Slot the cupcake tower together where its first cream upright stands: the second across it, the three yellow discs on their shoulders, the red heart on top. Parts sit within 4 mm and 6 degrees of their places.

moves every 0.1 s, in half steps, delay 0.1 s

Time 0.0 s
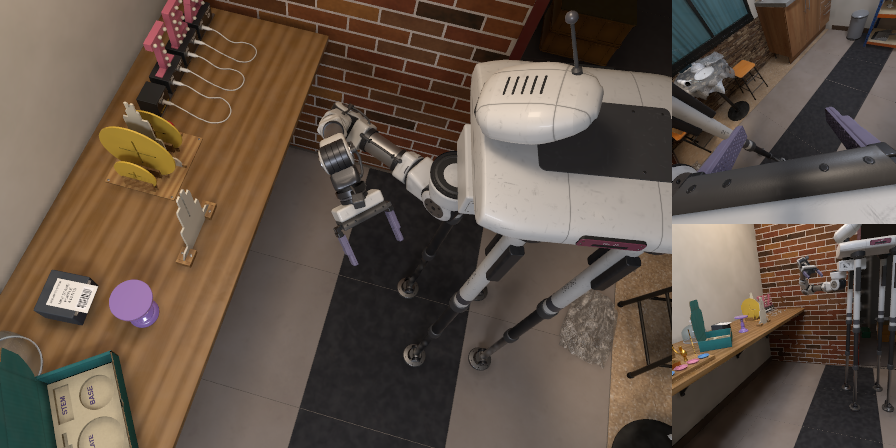C565 R534784362543557430414502449110e516810471

hold
B501501500
B504505500
B509511500
B515517500
B520522500
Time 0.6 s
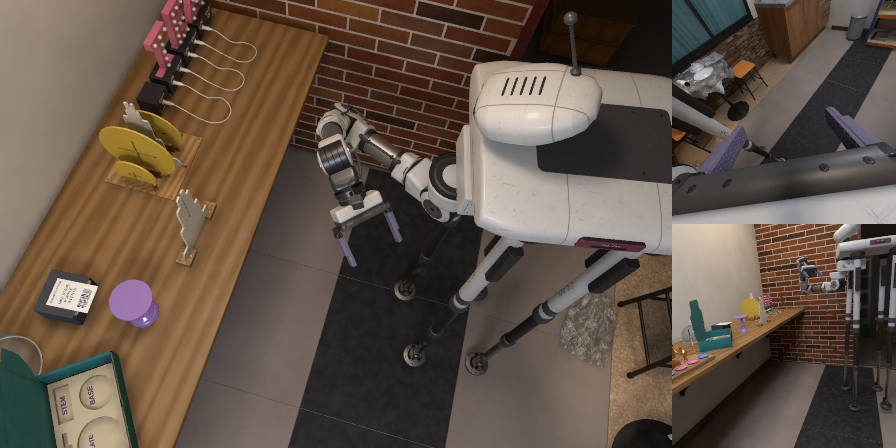C565 R532784360543557430414502449110e512810468

B524526500
B527531499
B530535499
B533539499
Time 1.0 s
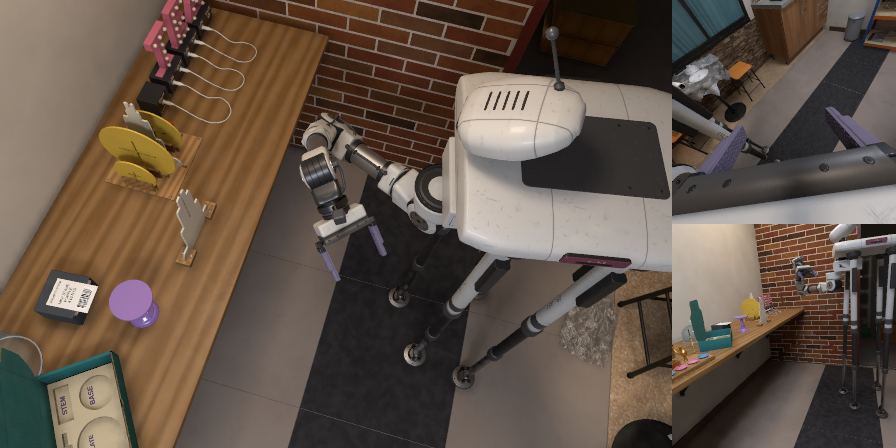C565 R523784352543557430414502449110e504810461

B536541500
B538543500
B540545500
B541546499
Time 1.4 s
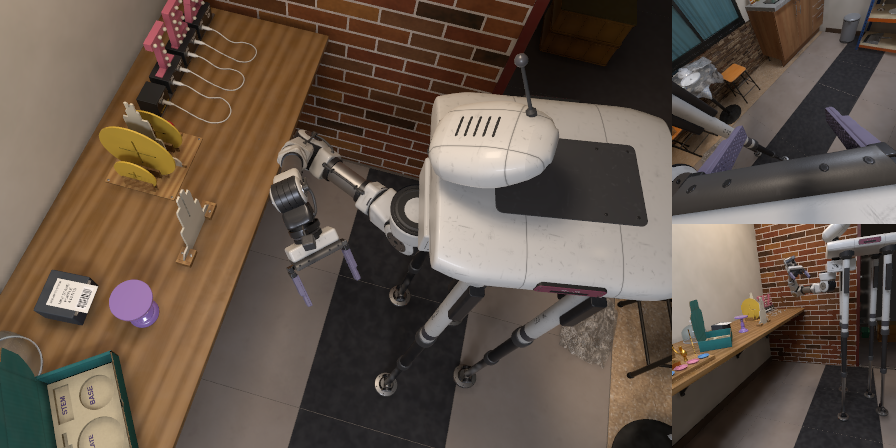C565 R505784335543557430414502449110e484810441

B541546499
B540545499
B538544500
B536542500
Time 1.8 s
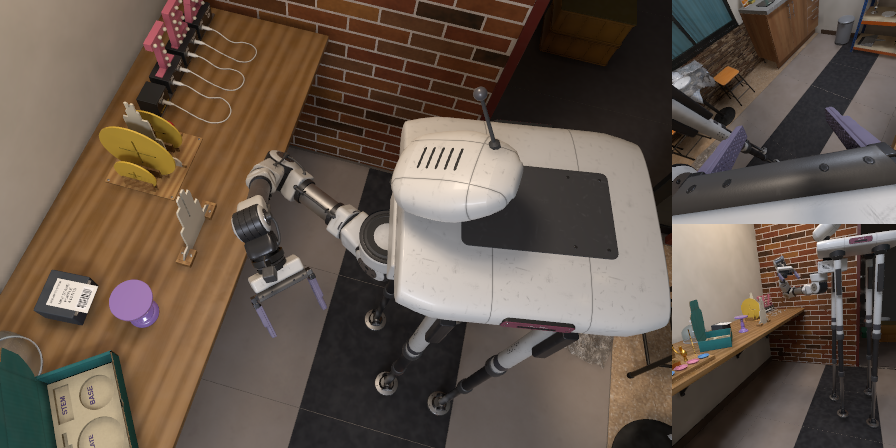C565 R487784318543557430414502450110e467810425

B534540500
B532537499
B529533499
B525528500
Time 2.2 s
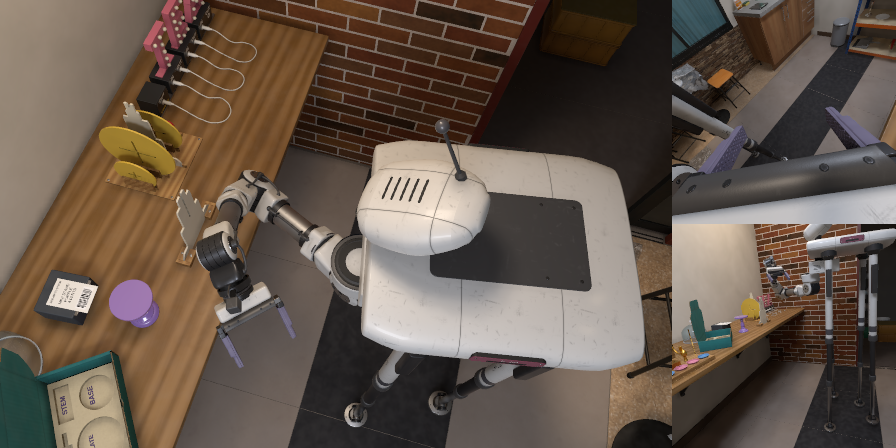C565 R472784303543557430414502450110e452810411

B521523500
B517518500
B512514500
B507508500
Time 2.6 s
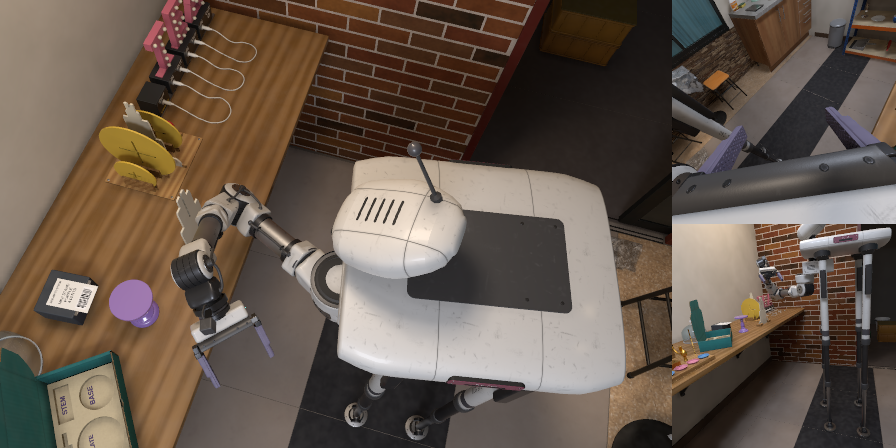C565 R464784296543557430414502450110e446810405

hold
hold
hold
hold
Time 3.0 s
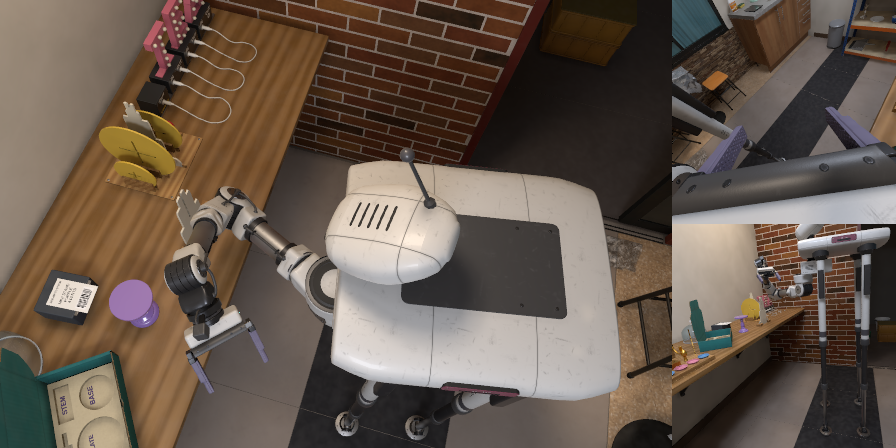C565 R462784294543557430414502450110e444810403

hold
hold
R496500507500506500460
R491502516501512499460
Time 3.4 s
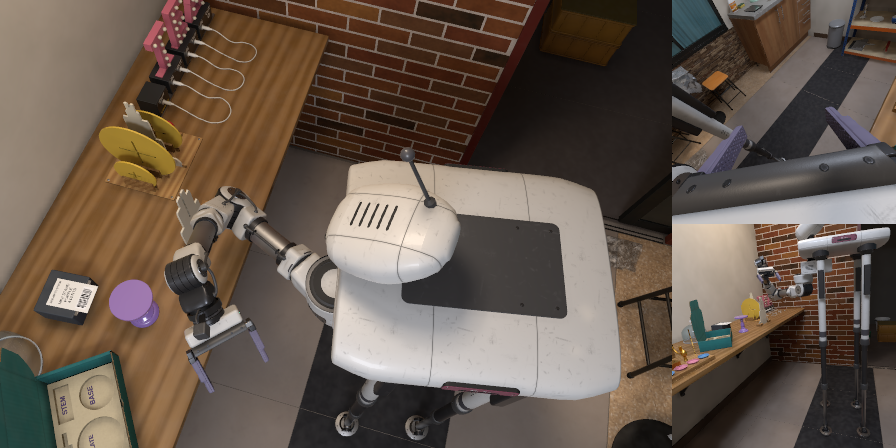C565 R462784294542557430414502450110e444810404

R481506537501522499460
R471508560503530497460
R462510582504536498460
R457512596504538498460
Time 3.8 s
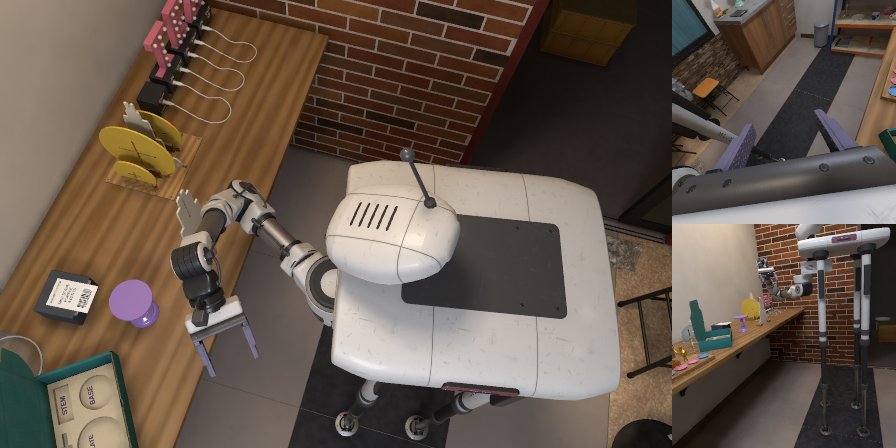C565 R457785303531557424406504465070e456814414

R454516605506538497460
R454516608504536496471
R454516608504536496500
R456516609506538497500
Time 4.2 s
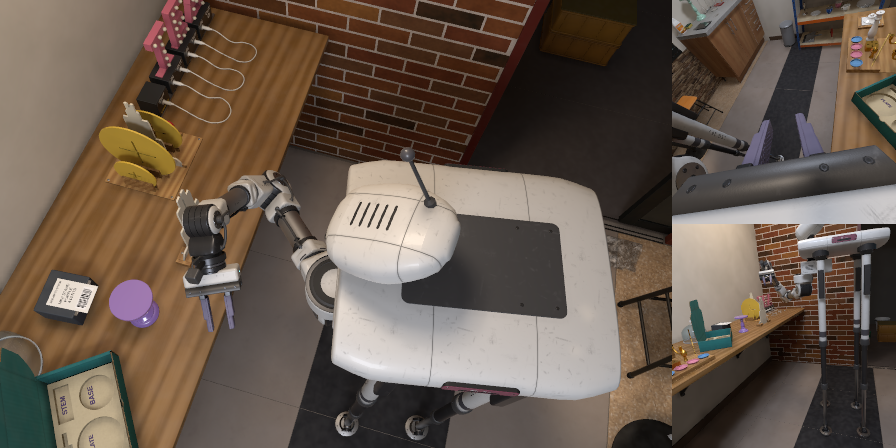C565 R448788324512559420401507491026e475822423

R456516609506540497500e587518527
R454516611506540497500e581512521
R454516611506538497500
R454516611506538497500
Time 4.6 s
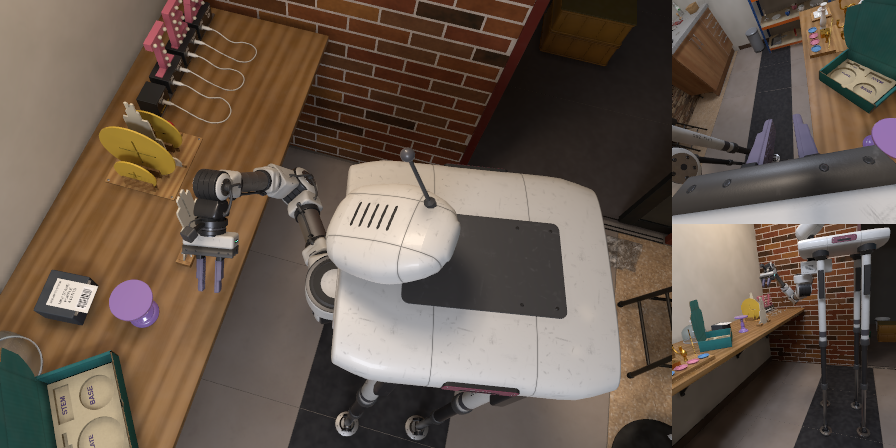C565 R438791346491561422402509518026e491825427

R456516609506540497500
R456516609504540496500
R456514609504540496500
R456516609507540496500
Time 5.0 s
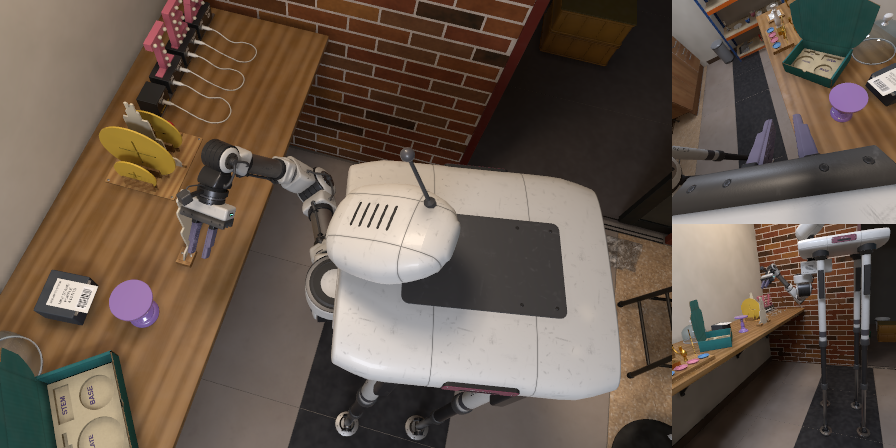C565 R429794368472564428411511544026e501826428

R457514610507540496500
R456514612506540497500
R456516612506540497500
R456516612506540497500
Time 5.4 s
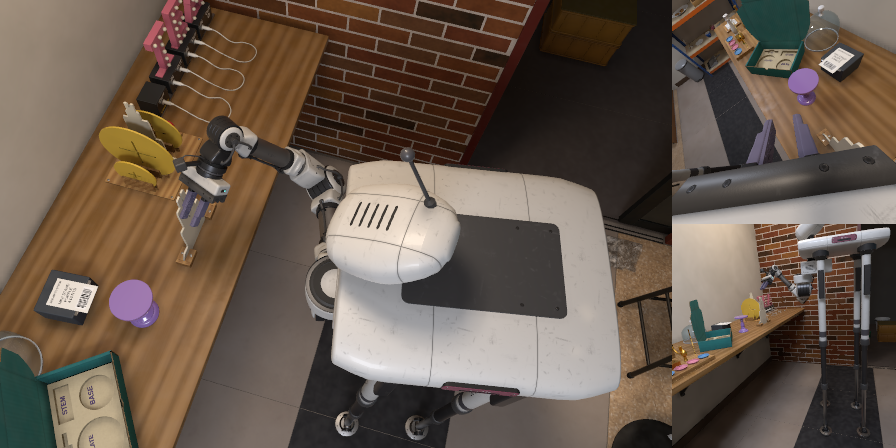C565 R420797391456567441427511567026e507825429

R456516612506540497500
R456516612506540497500
R457516613506540497500
R456516612506540497500
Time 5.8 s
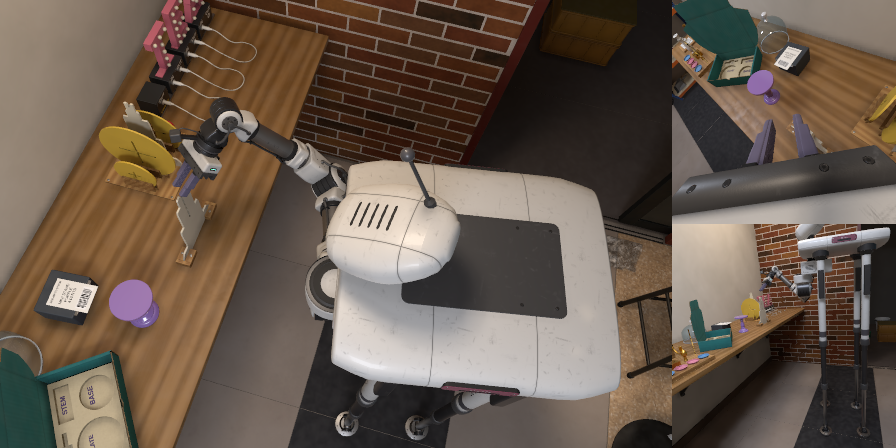C565 R412800411444570455445510583026e509823430

R454518613506540497500
R454520613507540496500
R454518613507538496500
R454520611506538497500
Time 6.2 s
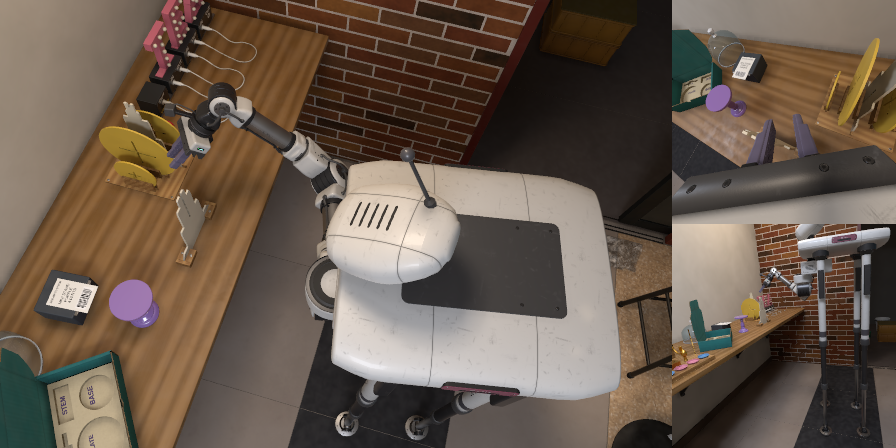C565 R403804437436573477474507596026e507817431

R454522611506538497500
R453524609506538497500
R453526604506538497500
R455530595506538497500
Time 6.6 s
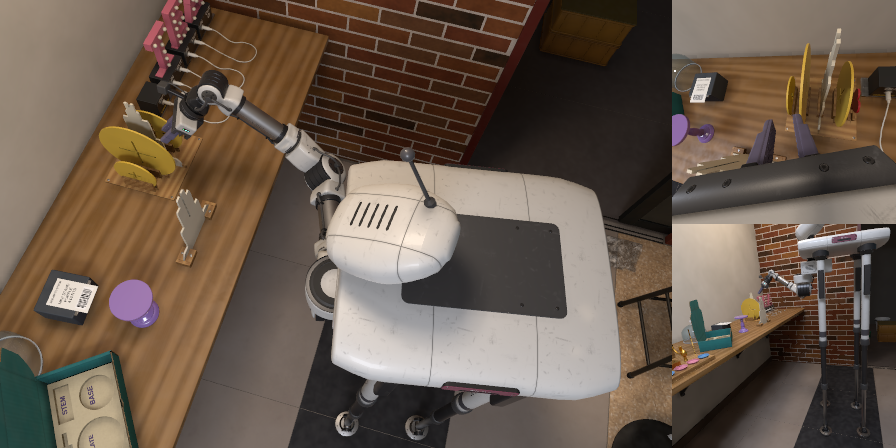C565 R395808457435575493496505600026e503813431

R459530576507534498500
R462528558507530498500
R472520536504524498500
R479512519503516500500
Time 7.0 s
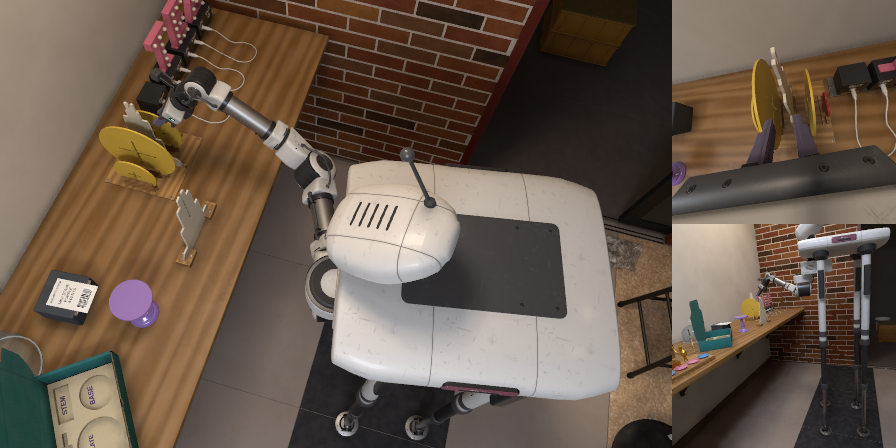C565 R386815475437577513522501598026e495810431

R490504507
R496502502
hold
hold
hold
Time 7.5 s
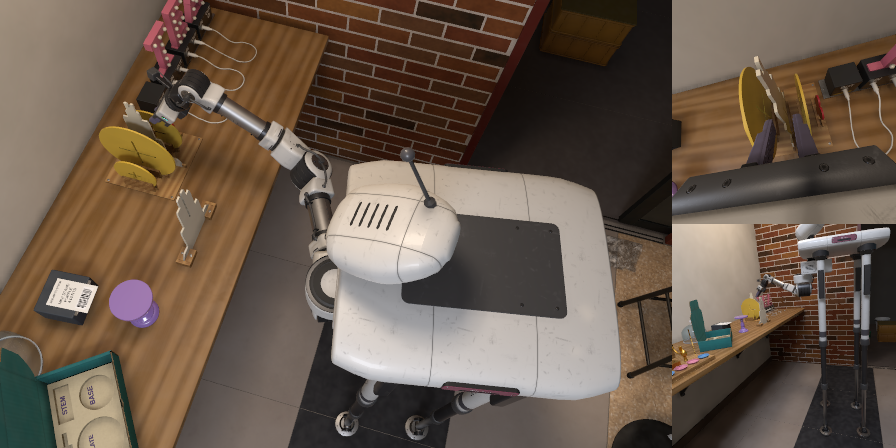C565 R385816476438576517527500596026e495810431

R493504493501500499500
R485508489
R477516489
R473524497
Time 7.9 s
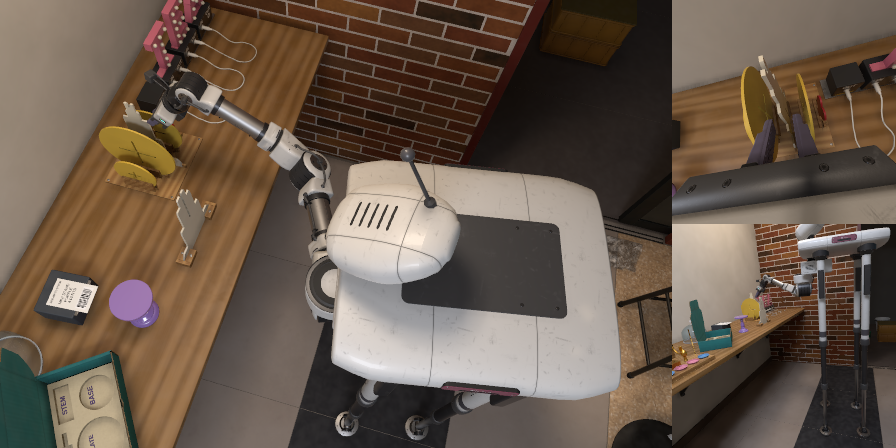C565 R382817475438577518527499596026e493810430

R470532502
R470536505
R470538505
R473536508
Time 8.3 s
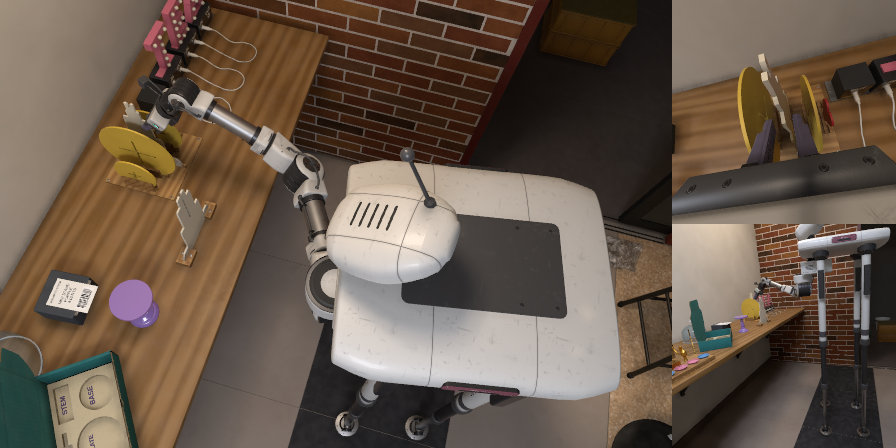C565 R377823475438577517526499596026e490811429

R478528506
R485518505500502500474
R492510503
hold
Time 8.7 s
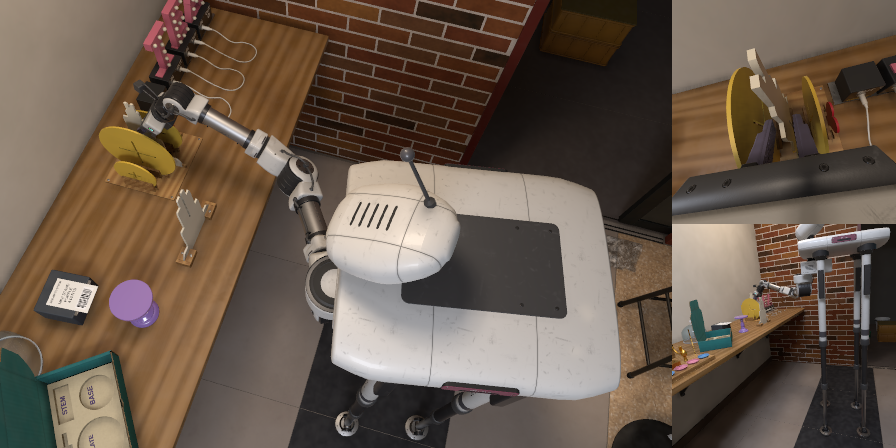C565 R373828476438577518527500596021e486813428

R497502500
hold
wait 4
R499496499
R499490499
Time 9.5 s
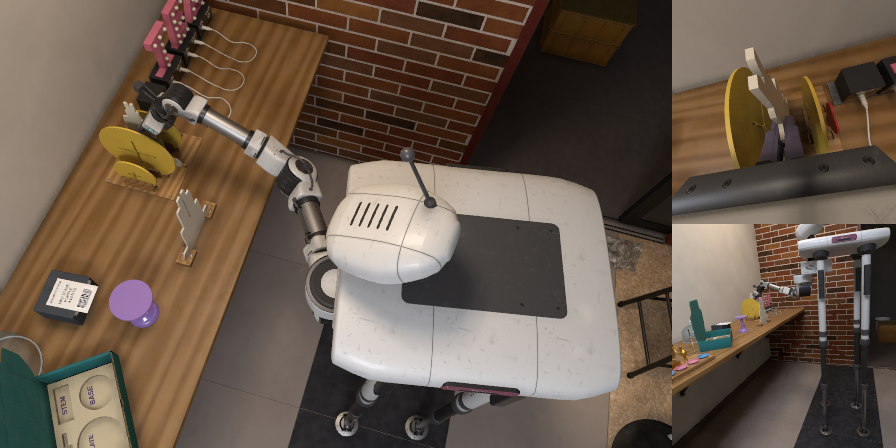C565 R373829477438577518527499596005e485813428

R500476500
R501462499
R501448499
R501438499
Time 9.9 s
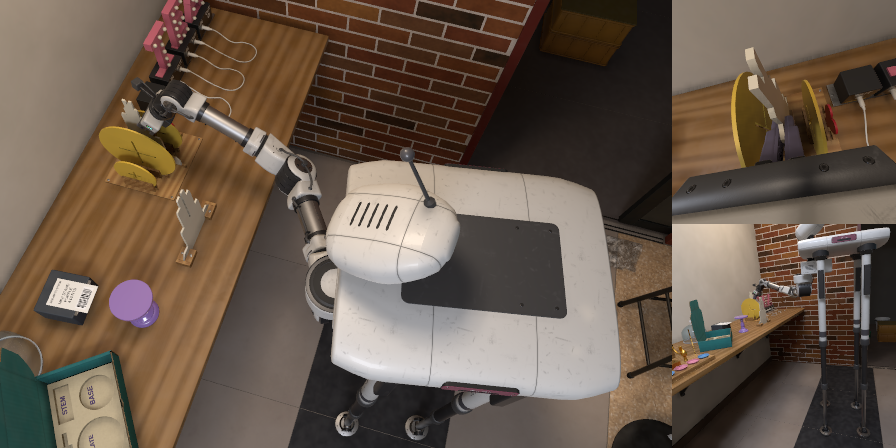C565 R373823476439577518527499596005e484809428

R507424498
R513416495
R518410495
R522410494
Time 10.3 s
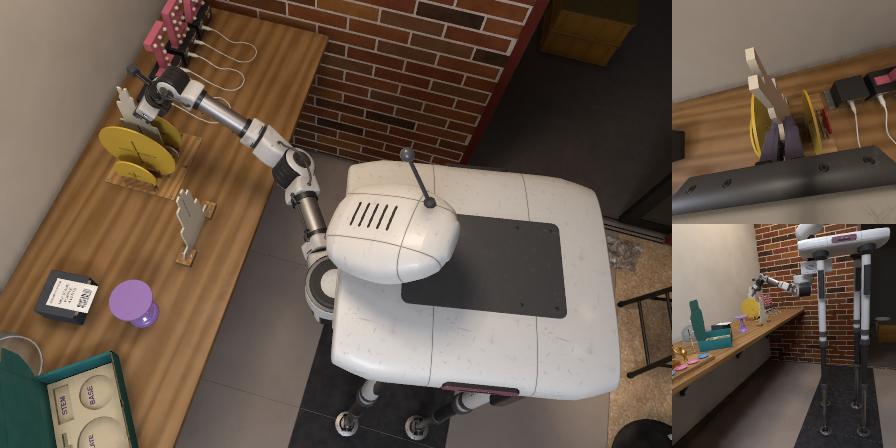C565 R374808476438577518527499596005e484800428

R528408493
R532408492500498500500
R535410492e508456497
R538412492e510460495
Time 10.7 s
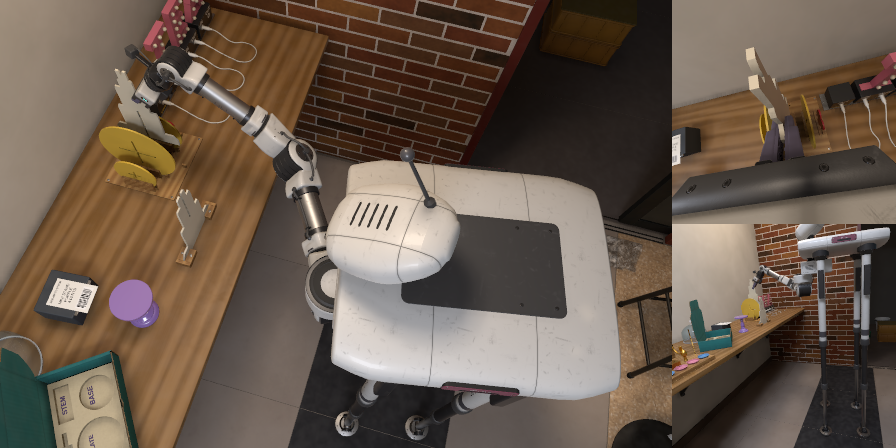C565 R380790474439577518527499596005e485790428

R538416489
R538424489
R528440491
R520460496
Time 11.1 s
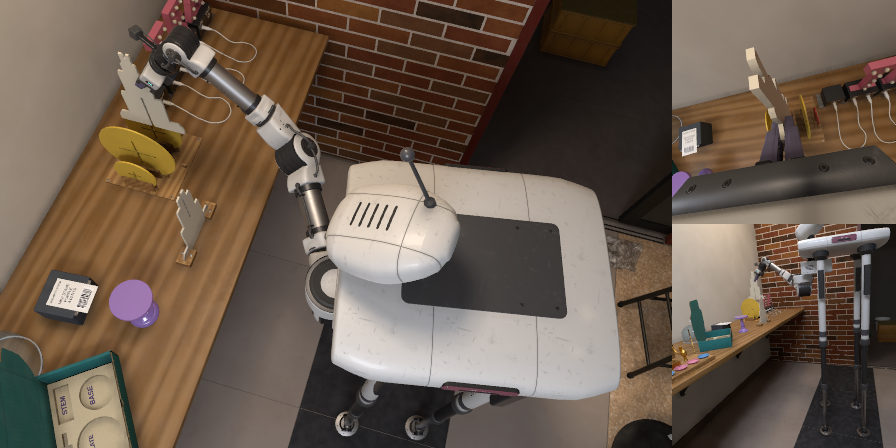C565 R388773472439577518527499596005e488782427

R510482498
R503494500
hold
hold
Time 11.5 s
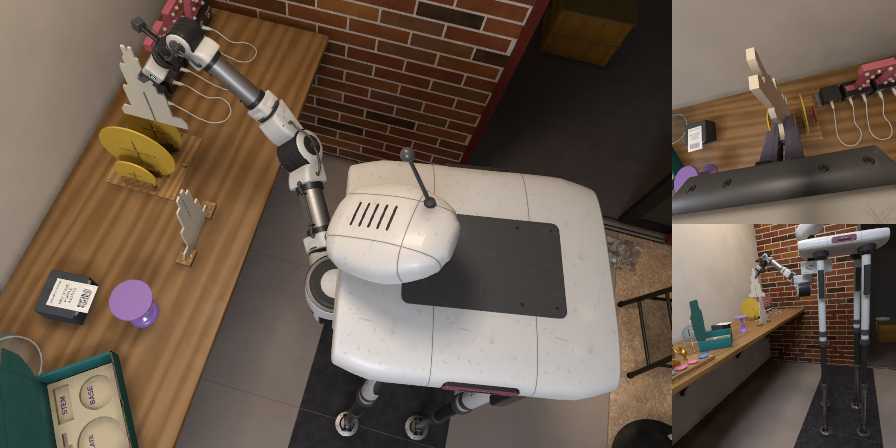C565 R389770472439577518527499596005e488780427

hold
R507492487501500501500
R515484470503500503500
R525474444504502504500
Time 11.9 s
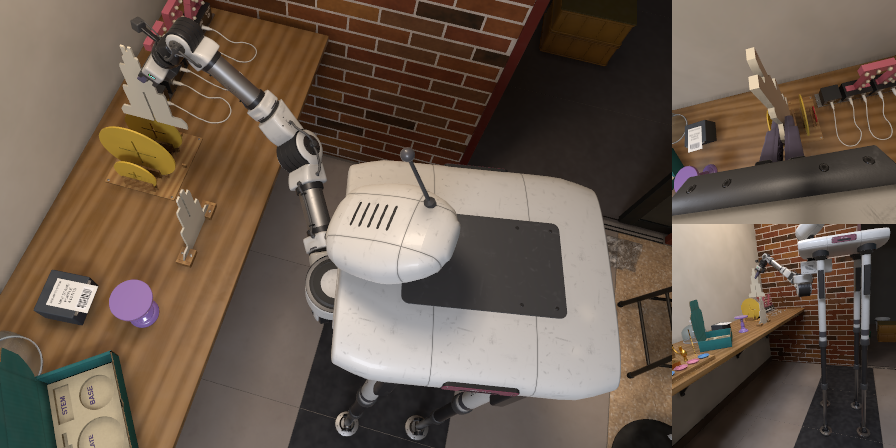C565 R389770471438577518527499596005e488780427

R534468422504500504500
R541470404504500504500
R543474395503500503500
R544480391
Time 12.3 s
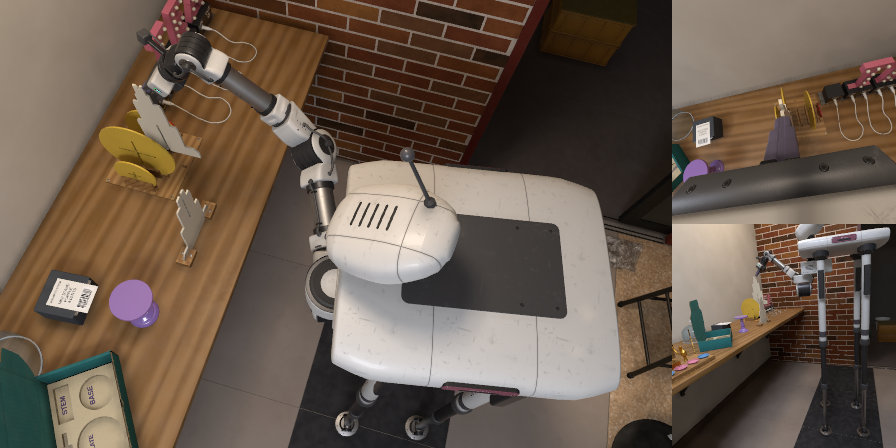C565 R396764457436574521527496596000e498782429

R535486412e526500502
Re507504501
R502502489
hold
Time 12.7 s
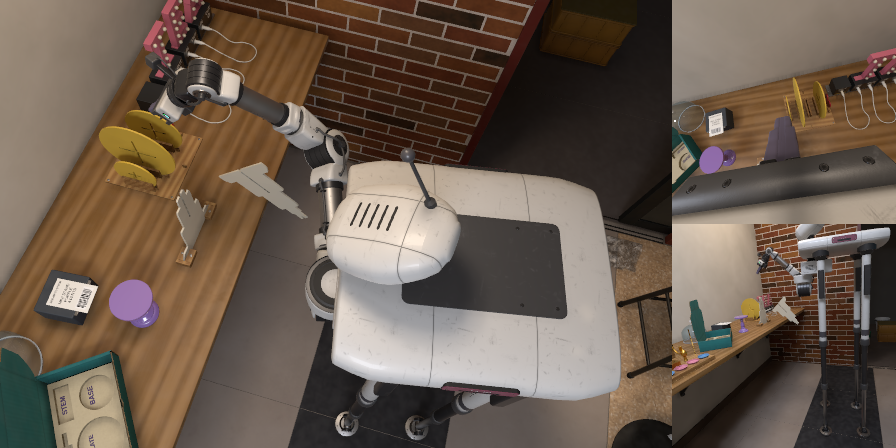C565 R403761440436574522528496596000e504783430

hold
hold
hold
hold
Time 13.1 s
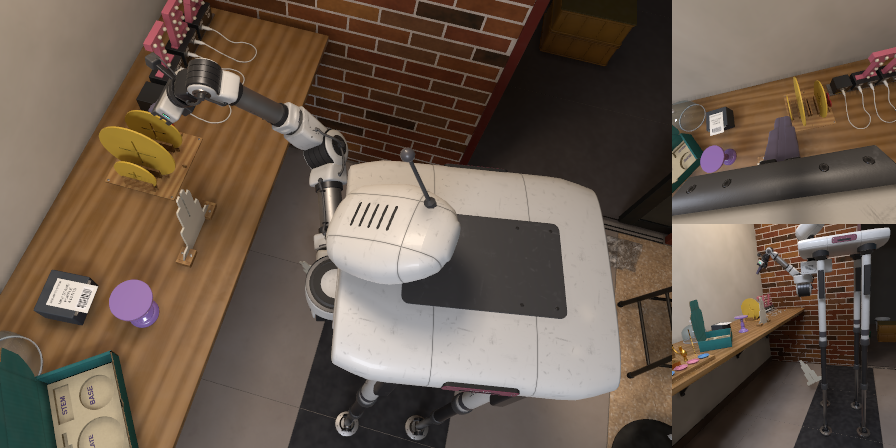C565 R403762440436574521527496596000e504783430

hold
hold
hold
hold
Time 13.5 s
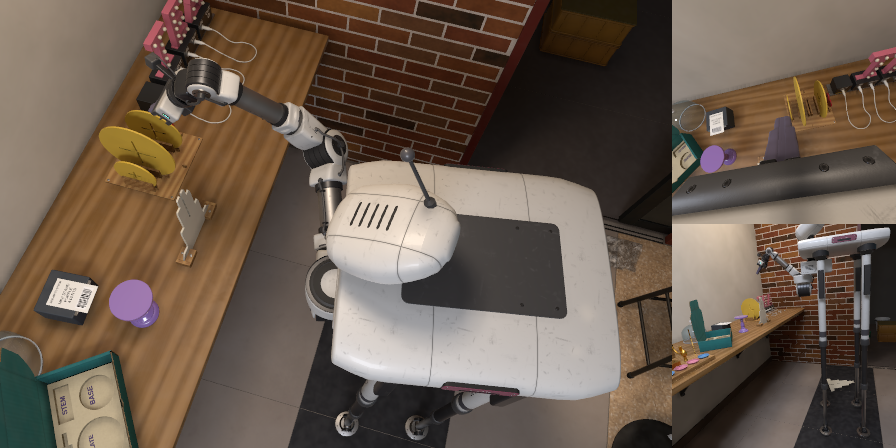C565 R402762440436574521527496596000e504783430

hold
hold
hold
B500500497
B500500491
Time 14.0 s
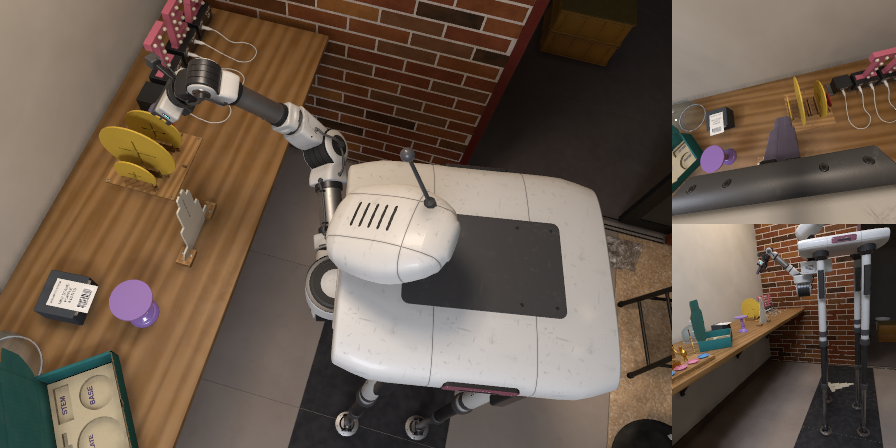C565 R402762440436574521527496596000e504783430

B500500484
B500500477
B500500470
B500500463
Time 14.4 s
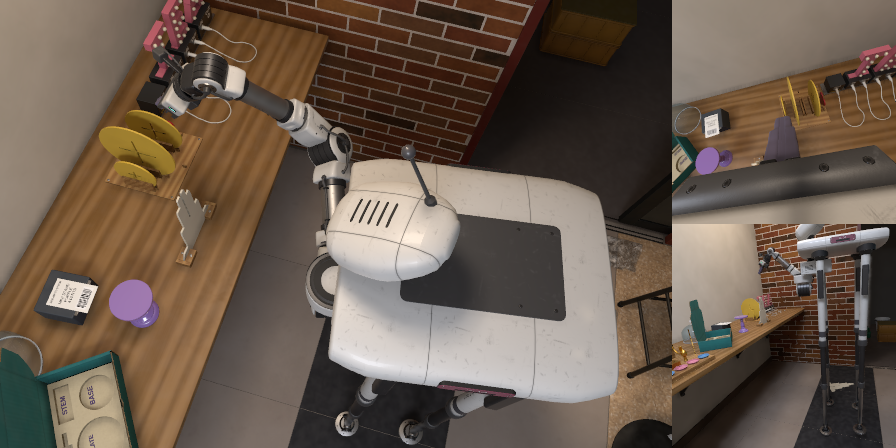C565 R408762448437574524532496595000e510783434

B500500456
B500500450
B500500444
B500500439
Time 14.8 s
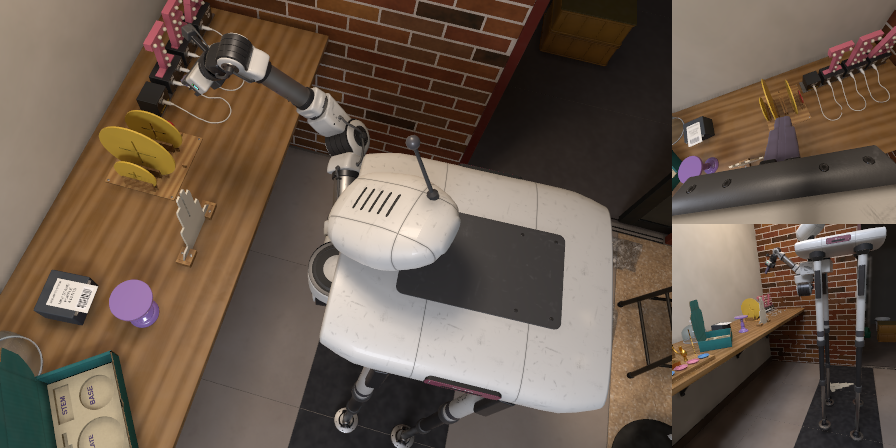C565 R423762468441574532544496590000e523783441

B500500434
B500500430
B500500425
B500500421
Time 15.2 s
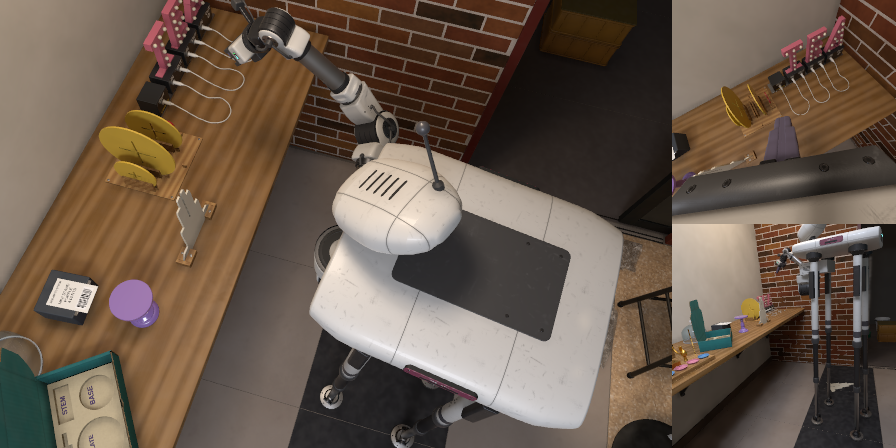C565 R447762490447574541558496582000e539783446

B500500418
B500500416
B500500414
B500500413
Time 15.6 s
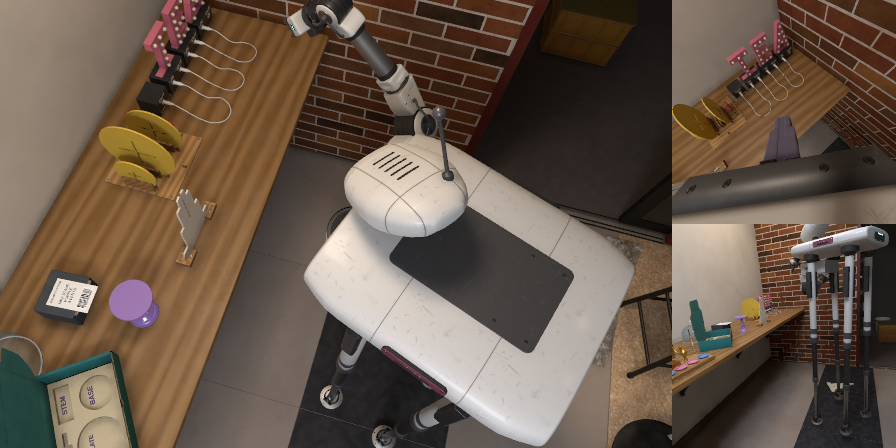C565 R490762516459574553577496564000e571783451

B500500412
B500500412
B500500412
B500500413
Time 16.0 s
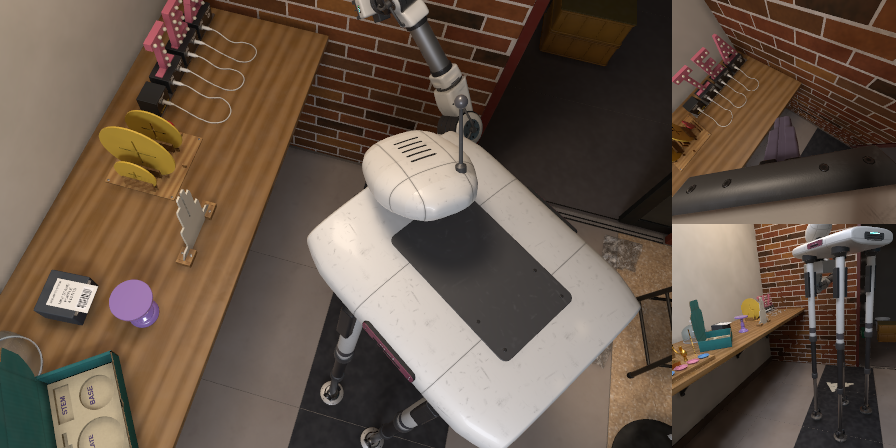C565 R537762530473574562590497543000e599783447

B500500415
B500500417
B500500420
B500500423
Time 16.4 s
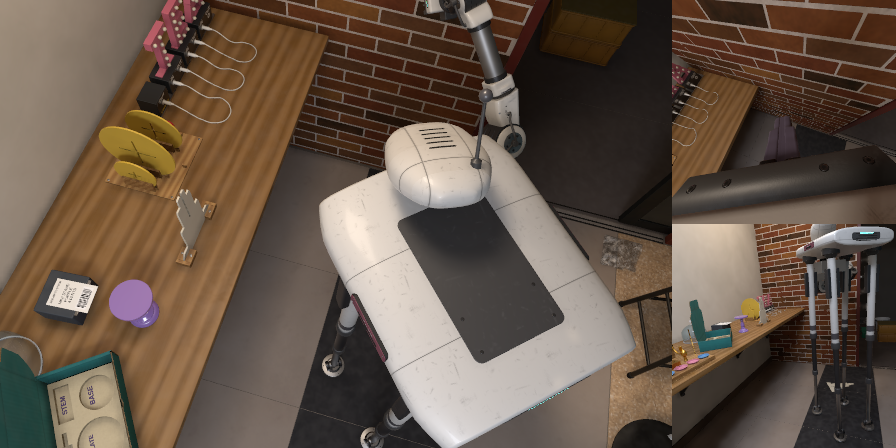C565 R578762533487574566597497523000e619783440

B500500427
B500500432
B500500437
B500500442
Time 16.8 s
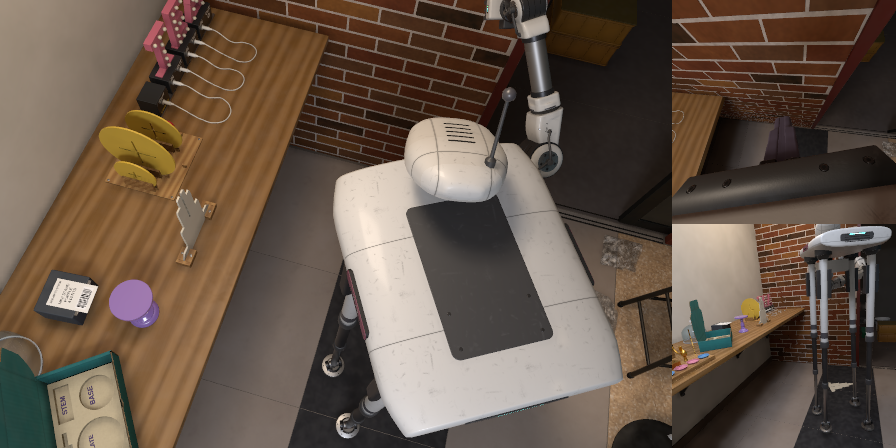C565 R623762526502574567600497501000e643783424

B500500447
B500500453
B500500460
B500500467
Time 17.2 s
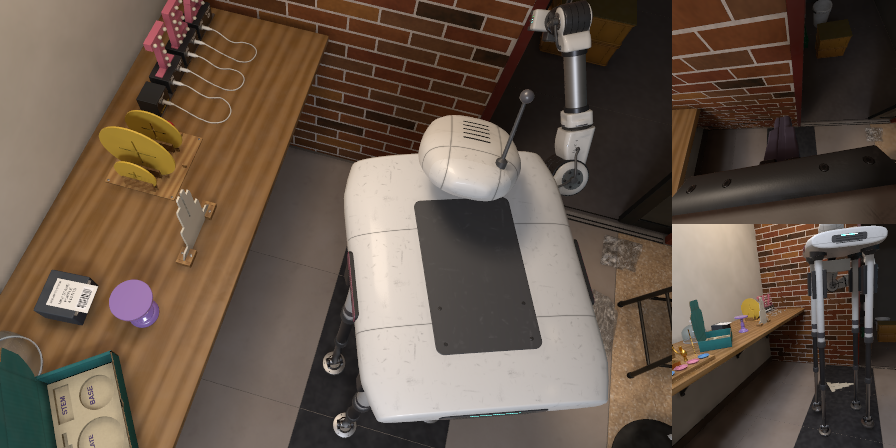C565 R650762516512574566599497486000e654783413

B500500473
B500500480
B500500488
B500500495
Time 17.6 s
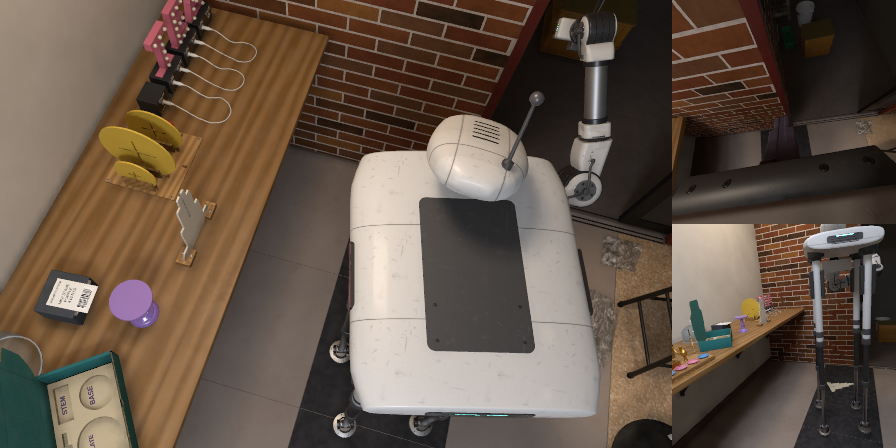C565 R661762510516574565598497479000e658783408

hold
hold
hold
R500504500
R500512500e500512500
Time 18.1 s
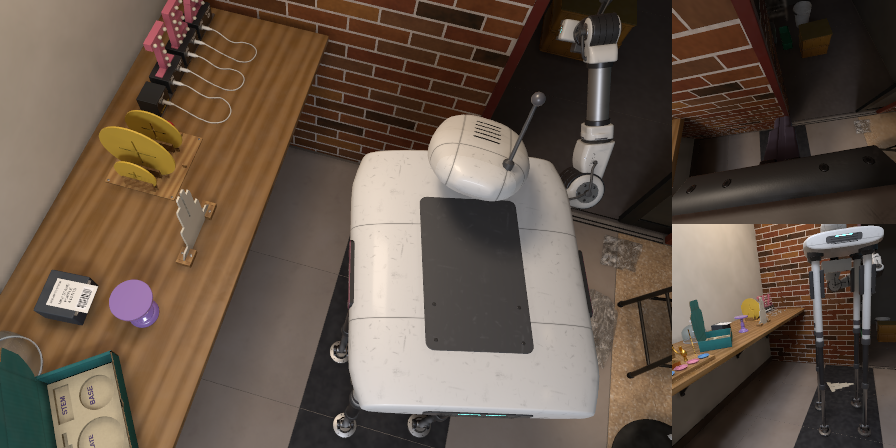C565 R663762509517574565598496479000e659783408

R500522500e500522500
R500530500e499530501
R500534500e500536500
R500542500e500542500
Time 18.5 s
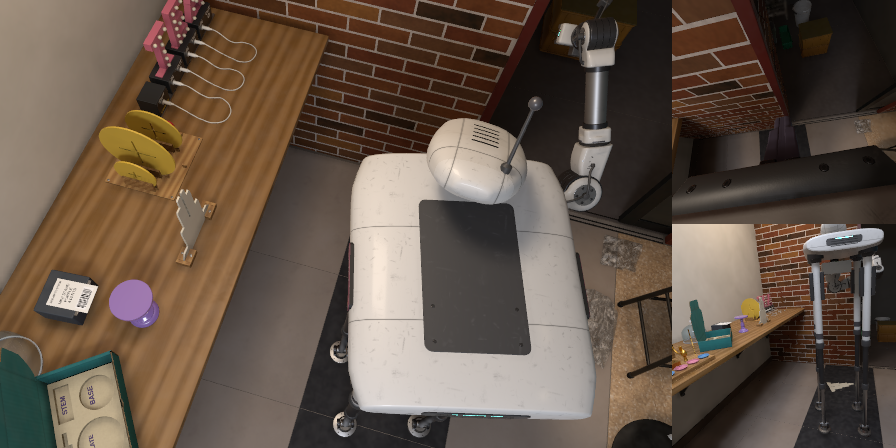C565 R663767509517574565598496479000e659789408

R500550500e501548499
R500558500e503554497
R500548500e501546499
R500540500e500540500
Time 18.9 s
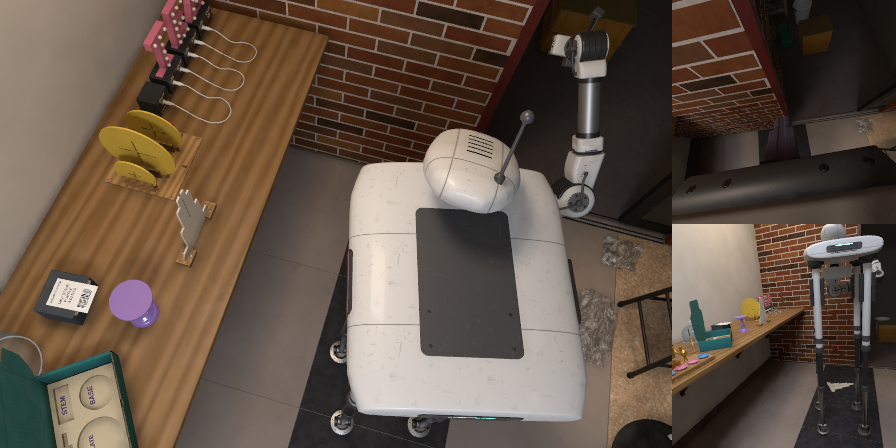C565 R663777509517574565598496479000e659798407

R500540500e500540500
R500540500e500540500
R500540500e500540500
R500538500e500538500
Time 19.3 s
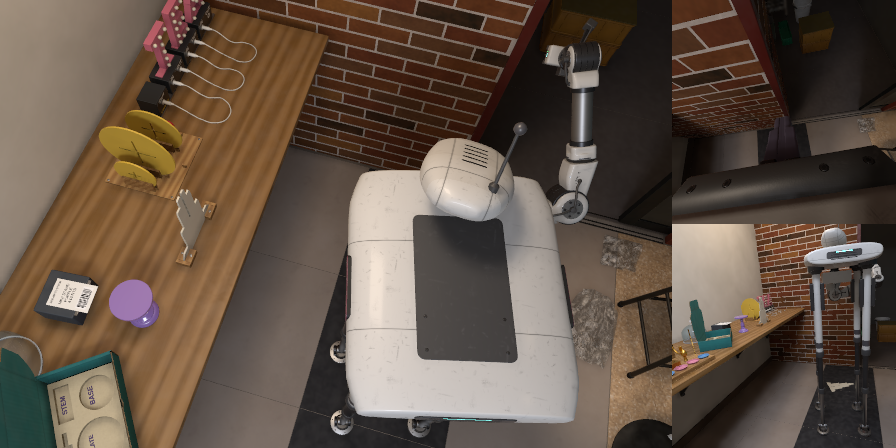C565 R663785509517574565598496479000e659806407

R500538500e500538500
R500540500e500540500
R500542500e500542500
R500542500e500542500
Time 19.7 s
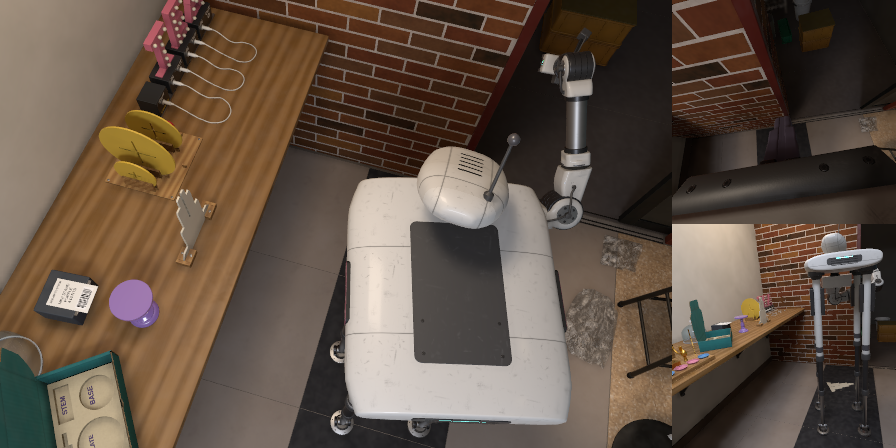C565 R663793509517574565598496479000e659815407

R500540500e500540500
R500538500e500538500
R500538500e500538500
R500536500e499536501
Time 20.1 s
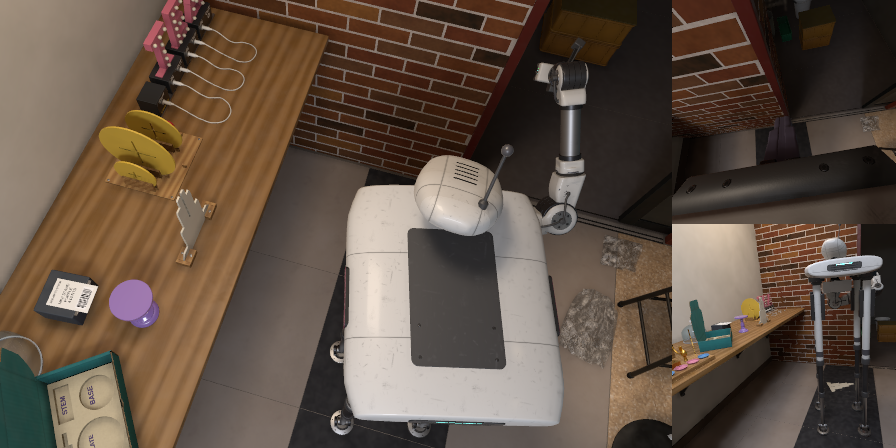C565 R663800509517574565598496479000e659821407

R500542500e500542500
R500542500e500542500
R500542500e500542500
R500542500e500542500
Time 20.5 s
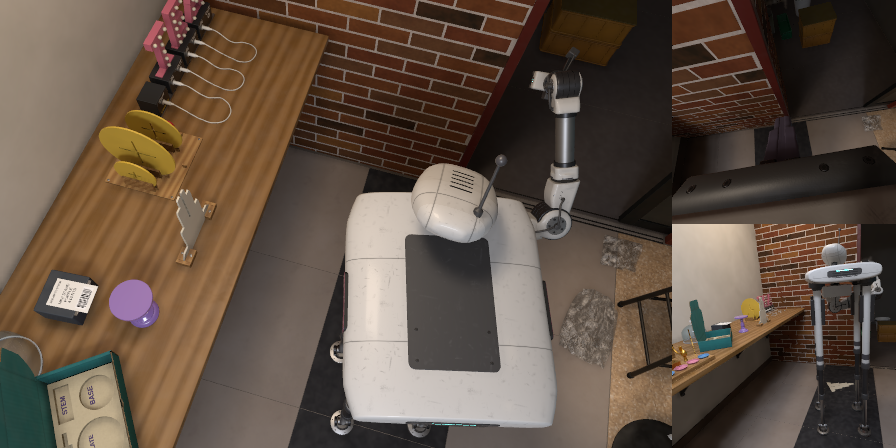C565 R663809509517574565598496479000e659831407

R500542500e500542500
R500540500e500540500
R500538500e500538500
R500536500e500536500
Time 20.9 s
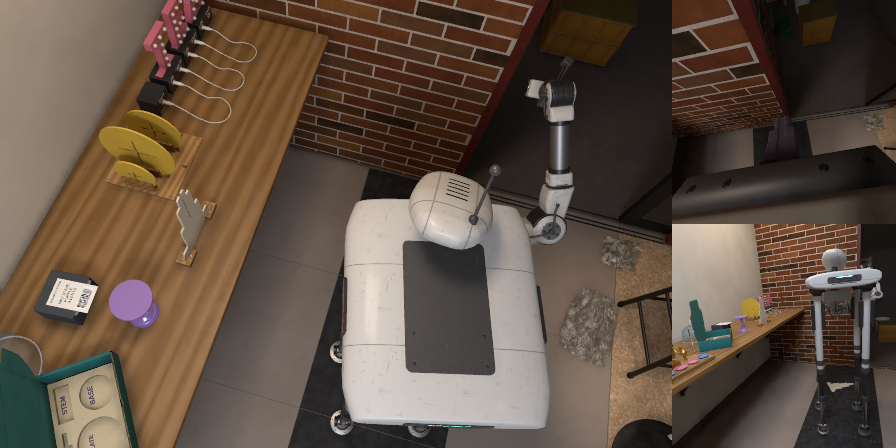C565 R663817509517574565598496479000e659837407

R500538500e500538500
R500540500e500540500
R500540500e500540500
R500538500e500538500
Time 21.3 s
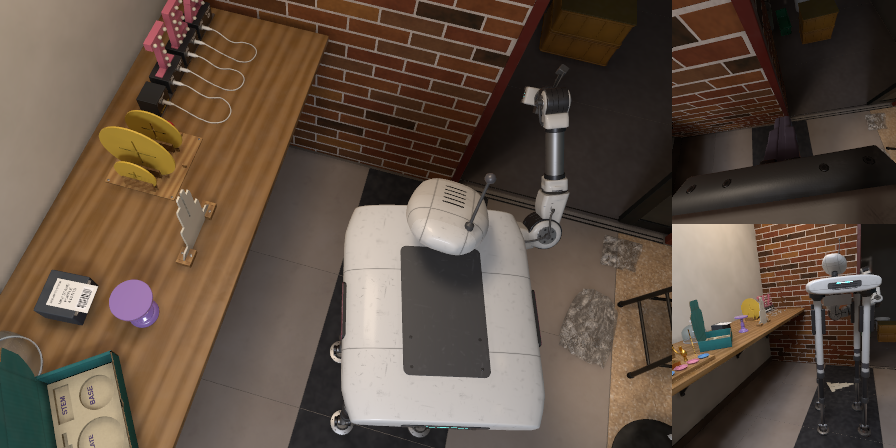C565 R663825509517574565598496479000e659847407

R500538500e500538500
R500538500e500538500
R500538500e500538500
R500536500e499536501
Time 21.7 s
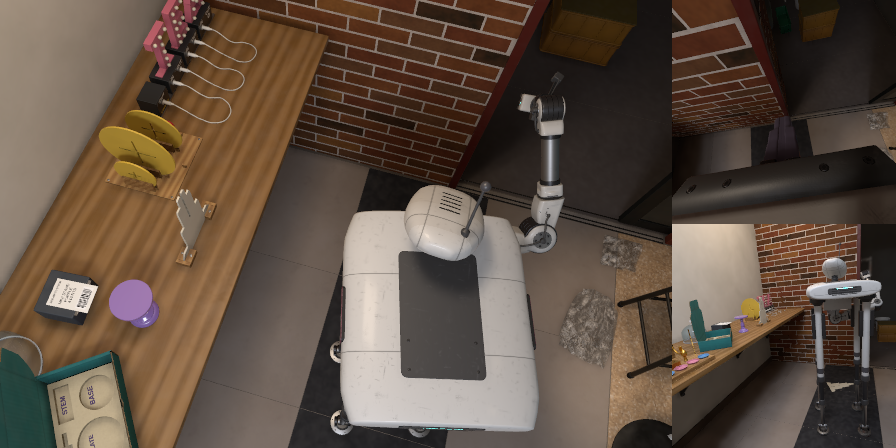C565 R663833509517574565598496479000e659855407

R500530500e497534503
R500522500e497526503
R500512500e499516501
hold
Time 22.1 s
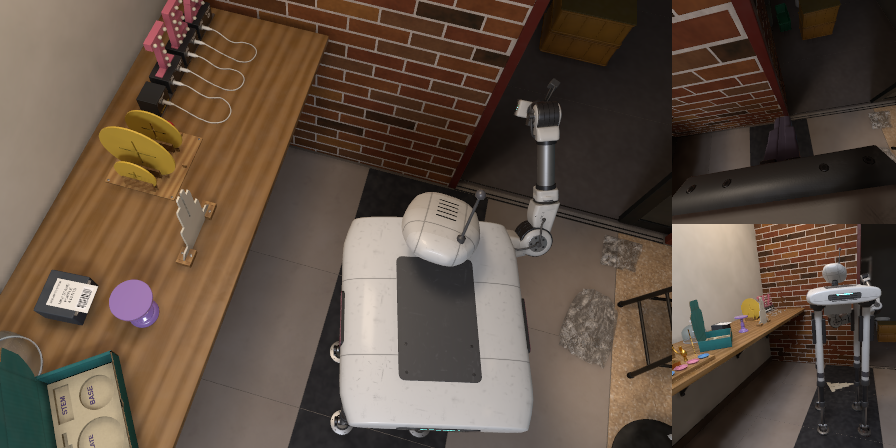C565 R663839509517574565598496478000e659860408

hold
R496514499497504503540
R490528496494508503540
R480554492492514506540
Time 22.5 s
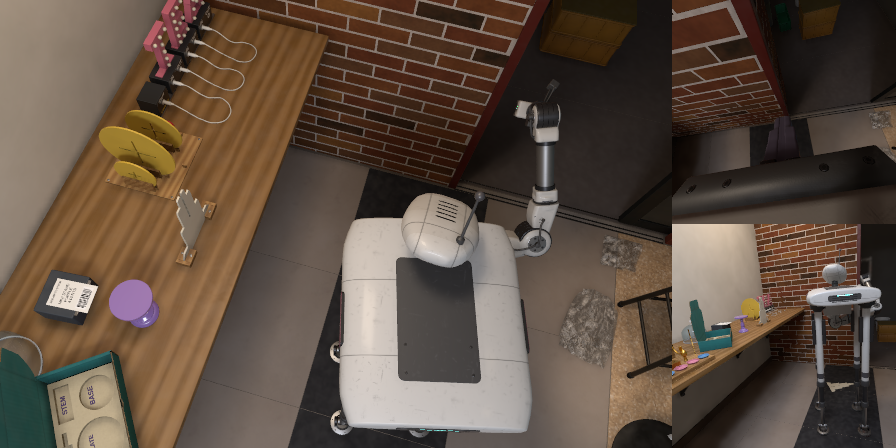C565 R662840509517575564597497477000e659861407

R471578487488520508540
R465600484486520509540
R463608481486520509540
R460612482488518508540
